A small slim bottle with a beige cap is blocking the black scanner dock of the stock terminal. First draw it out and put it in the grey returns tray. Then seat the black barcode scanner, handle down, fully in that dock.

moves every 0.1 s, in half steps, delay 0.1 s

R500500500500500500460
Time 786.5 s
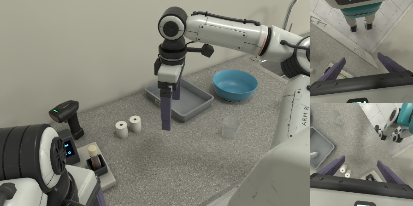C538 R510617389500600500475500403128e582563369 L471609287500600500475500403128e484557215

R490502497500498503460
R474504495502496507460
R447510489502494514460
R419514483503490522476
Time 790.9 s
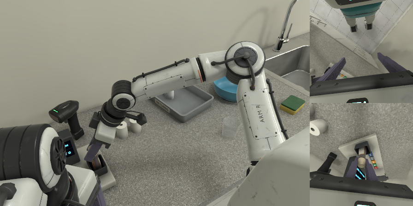C538 R445648376450587500501500400026e551570378 L471609287500600500475500403128e484557215

R500458500
R503444502
R513448515500502500500
R527458531500506500500
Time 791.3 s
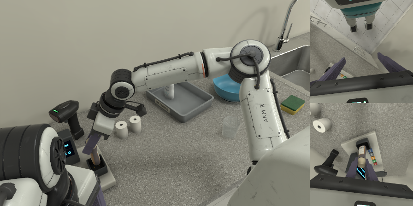C538 R446639377450587500500500400026e553569377 L470609287500600500475500403128e484557215

R549478551500512500500e548504507
R564494568500516500500e561512509
R572504576500518500500
R574506581501518498500
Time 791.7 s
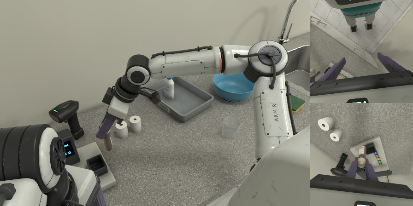C538 R459635391449586505489500401026e568572380 L471609287500600500475500403128e484557215

R574506581500518497500
R574506581501518498500e558526504
R576506582501518498500e555520497
R577506580501518498500e551516494
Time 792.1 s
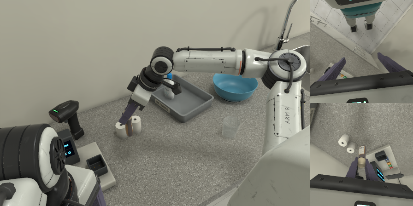C538 R475637409450586511477499403026e581579381 L471609287500600500475500403128e484557215

R579506581501518498500e545512492
R577506583501520498500e539508489
R577504583501520498500e531506489
R577504583501518498500e526504490
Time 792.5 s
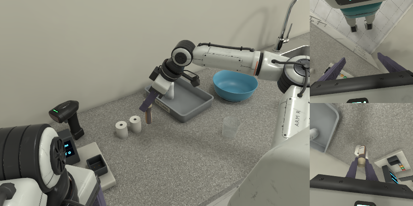C538 R492638426453586518464499407026e590582380 L471609287500600500475500403128e484557215

R577504580501518498500
R577504580501518498500
R577504580501518498500
R575506579501518498500
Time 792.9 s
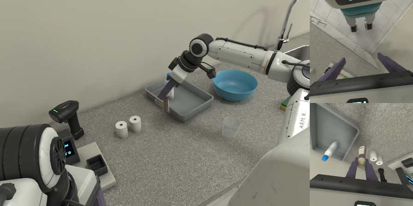C538 R506639442455586523453499412026e594584378 L471609287500600500475500403128e484557215

R572506576501518498500e503506502
R567504570501518498500e500504503
R552502553501514498500e498508506
R533502536501508498500e496506505
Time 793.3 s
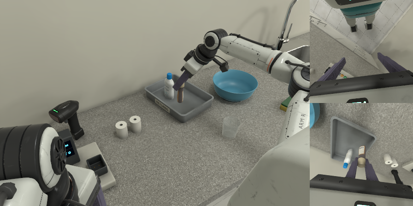C538 R522640458459587529442500419026e595587379 L471609287500600500475500403128e484557215

R515502517e496500502
R504500505500502500500
R500498500
hold
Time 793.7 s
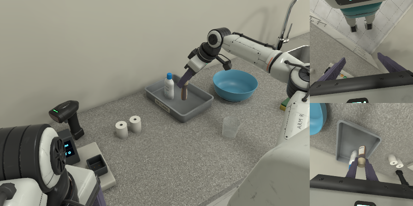C538 R524640461460587530440500420026e595587380 L471609287500600500475500403128e484557215

R500500500
R500508500
R500518500
R500532500
R500544500
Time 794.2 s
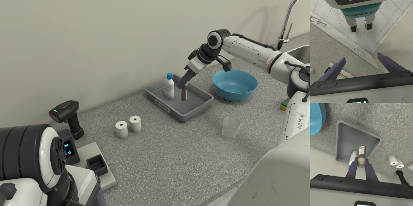C538 R524642461460586530440500420026e595587380 L471609287500600500475500403128e484557215

R500548500
R500544500
R501536498
R501528498
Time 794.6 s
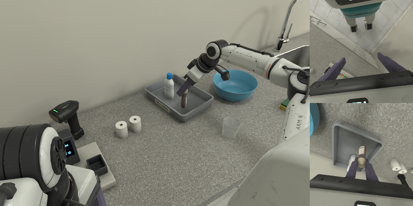C538 R524653461460587530440500420026e596591380 L471609287500600500475500403128e484557215

R498520499
R500512500
R500504500
hold
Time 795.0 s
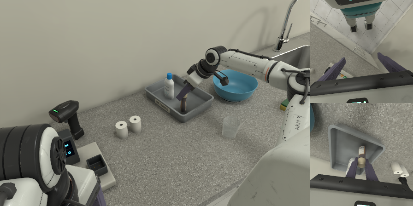C538 R524656461460587530440500420026e596591381 L471609287500600500475500403128e484557215

hold
R500502500500500500540
R500502500500500500540
R500502500500500500540
R500502500500500500540
R500502500500500500540
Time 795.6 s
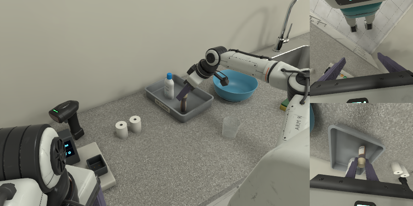C538 R524657461460587530440500420049e596591381 L471609287500600500475500403128e484557215

R500498500500500500540
R500498500500500500540
R500500500500500500540
R500500500500500500539
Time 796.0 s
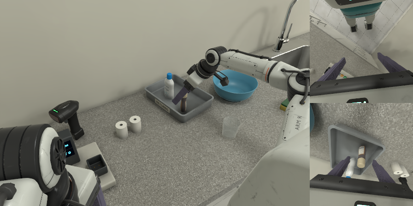C538 R524657461460587530440500420100e596591381 L471609287500600500475500403128e484557215

R500500500
hold
hold
R501494498
R505482496
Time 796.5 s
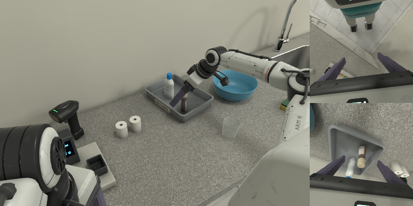C538 R524657461460587530440500420128e596591381 L471609287500600500475500403128e484557215

R509462492
R514440485e511472483
R505426481e508468481
R484424475e498470486
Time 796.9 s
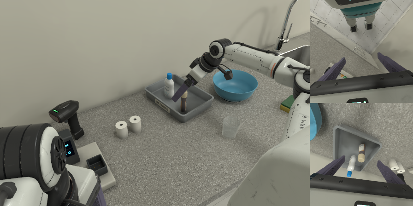C538 R526644458460586530440500420128e599586377 L471609287500600500475500403128e484557215

R456430471500500503500e488474493
R435434470502498504500e477472497
R421436469502498504500
R415438467502500504500
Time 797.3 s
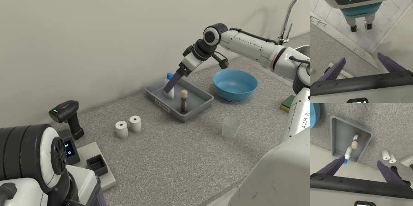C538 R513629451458585531441500420128e594580377 L471609287500600500475500403128e484557215

R411448464504500505500
R408462462504498505500
R404478461504498505500e452472500
R398492461504498505500e444470500
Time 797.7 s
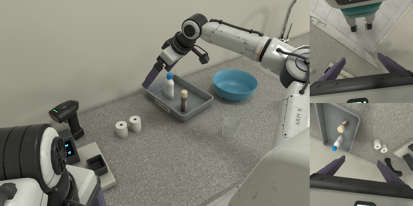C538 R493621443456583533441500419128e584574377 L471609287500600500475500403128e484557215

R397498460504498505500e442474500
R398500459e438476498
R398498459502500507500e432476493
R397498460502498507500e430476489
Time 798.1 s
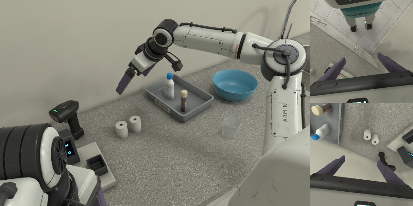C538 R471621434454582534441500419128e569567376 L471609287500600500475500403128e484557215

R396500457504498505500e426482491
R397502460504498505500e428498498
R397506460504498505500e429516506
R398512461502500507500e430524509
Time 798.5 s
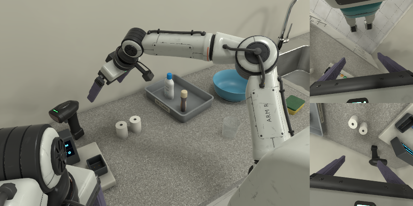C538 R448621424451580535442501419128e552567375 L471609287500600500475500403128e484557215

R403518462502500507500e431528507
R406518465504498505500e431532504
R421516471504498505500e440530502
R445510480e460522499
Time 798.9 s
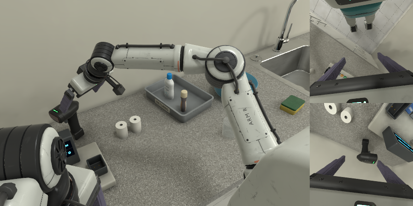C538 R428626416449578536442500418128e536573376 L470609287500600500475500403128e484557215

R470504489
hold
R497498500502500501500
hold
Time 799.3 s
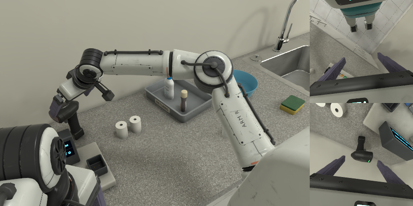C538 R424626415448577537442500418128e533574375 L471609287500600500475500403128e484557215

hold
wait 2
R502500501
hold
R500500503
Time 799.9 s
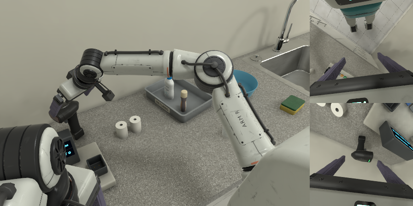C538 R424626415448577537442500418128e533574375 L471609287500600500475500403128e484557215

hold
R500500500
R500500500
R495508504
R490518510500498500500
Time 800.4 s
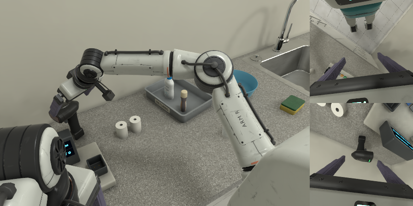C538 R424626415448577537442500418128e533574375 L471609287500600500475500403128e484557215

R481530515
R477540520500498500500
R474542520
R472540519
